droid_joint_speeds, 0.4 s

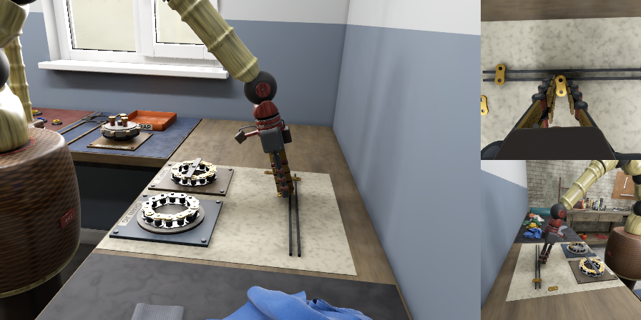R joints -12 32 33 72 -4 25 13, 751 151 838, 29 3 -96, 6 -100 -1, 20. Torso joints 208. Base. Camera 749 -735 1261, -13 92 -37, 99 15 4

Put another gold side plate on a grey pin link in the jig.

[0.16, -0.50, 0.08, 0.46, 0.46, 0.19, -1.38, 1.00, 0.000, 0.000, 0.000, 0.000]
